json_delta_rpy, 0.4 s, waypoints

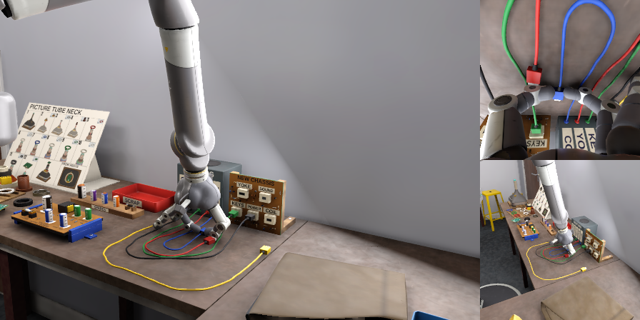R 626 -24 5, 25 12 -96, -26 96 5, 13, tips 0 -21 157, 30 124 158, 0 16 159, -30 109 169. Base. Camera -124 -789 465, 74 63 -23, 66 -75 3

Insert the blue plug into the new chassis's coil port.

{"arm": {"position": {"x": 1.4, "y": -0.9, "z": 43.0}, "rotation": {"roll": -0.2, "pitch": -0.2, "yaw": -0.1}, "grip": 0.00, "thumb": {"thumb_x": 0.0, "thumb_y": 16.1, "thumb_z": -8.9}, "index": {"index_x": 0.0, "index_y": -13.0, "index_z": 10.3}, "middle": {"middle_x": 0.0, "middle_y": -25.9, "middle_z": -15.9}, "ring": {"ring_x": 0.0, "ring_y": -11.8, "ring_z": 6.9}}}
